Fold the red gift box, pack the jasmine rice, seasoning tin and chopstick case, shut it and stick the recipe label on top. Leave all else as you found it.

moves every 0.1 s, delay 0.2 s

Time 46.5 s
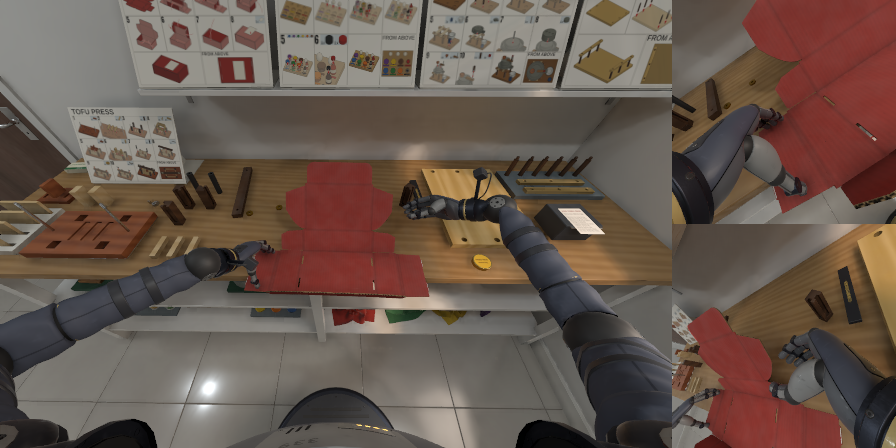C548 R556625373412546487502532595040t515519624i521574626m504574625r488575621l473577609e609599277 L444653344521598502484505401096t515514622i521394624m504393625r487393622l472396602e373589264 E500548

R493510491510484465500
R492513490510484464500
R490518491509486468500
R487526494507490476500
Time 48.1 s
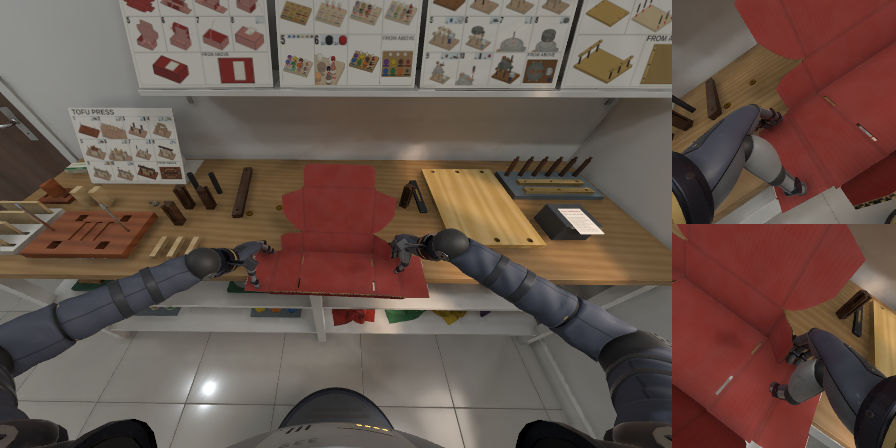C548 R540647343478597492487505599041t515519624i521575626m504574625r488575621l473577609e614600268 L444654344521598502484505401096t515514622i521394624m504394625r487393622l472396602e373589264 E500548

R469492505509500496500i500499500 Lt498493501m498516502
R469494511513500495500i500499500
R471498516516500495500 Lm499515502
R475501521517501495500 Lm499515502
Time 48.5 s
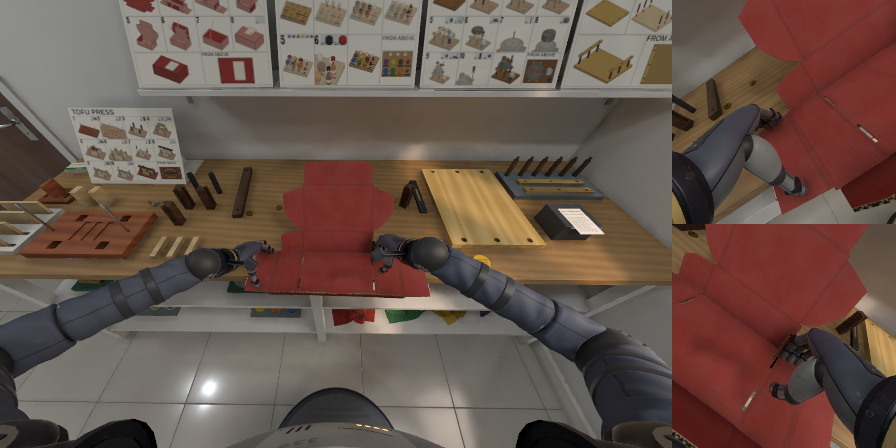C548 R528644344483598506487491599040t515519624i521573625m504574625r488575621l473577609e606606272 L444653344522598502484506401096t514514622i521394624m504395626r487393622l472396602e373589264 E500548

R484498517512501496500i500501500 Lt498494502
R501486499498500500500
R513479487489499503500i500502501 Lm499514502
R510485490492499503500i500502501 Lt498493501
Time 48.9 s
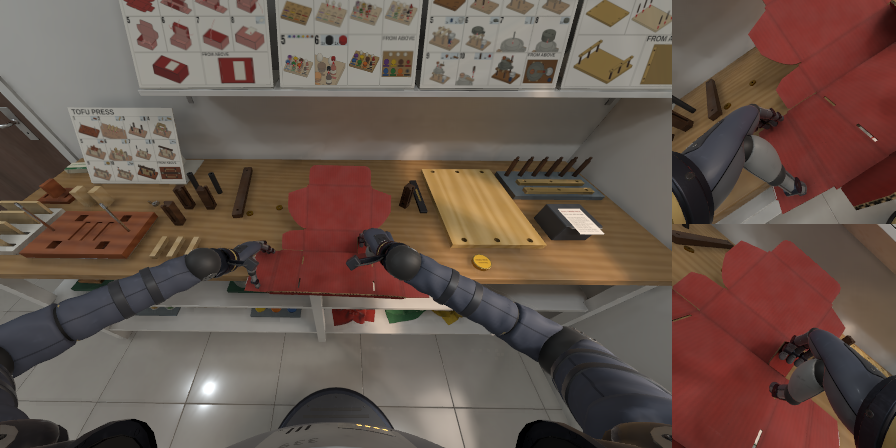C548 R522641349487597520487479597040t515519624i521573625m504574625r488575621l473577609e600609274 L444653344522598502484506402096t515514622i521394624m504396626r487393622l472396602e374589264 E500548

R503496497497499501500
Lm499513502
hold
Lm499513501
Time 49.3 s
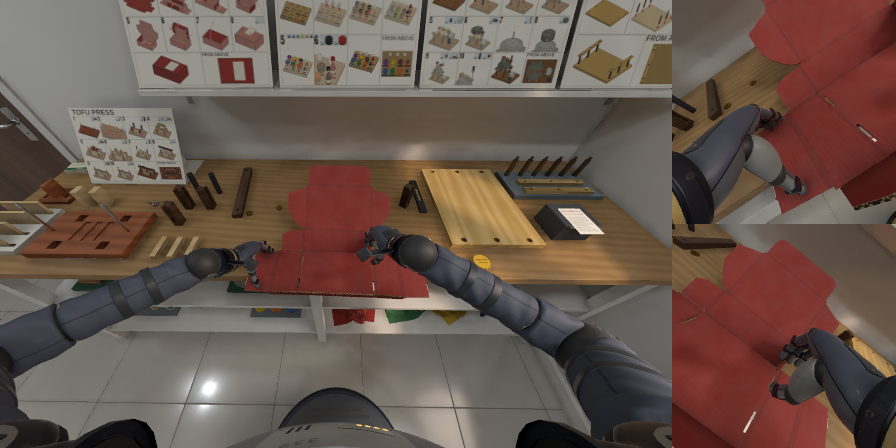C548 R525637346484598513486485598041t515519624i521575626m504574625r488575621l473577609e604606274 L444653344521598502484506401096t515513622i521394624m504394626r487393622l472396602e374589264 E500548

Ri500499500
hold
Lt499494501
hold
hold
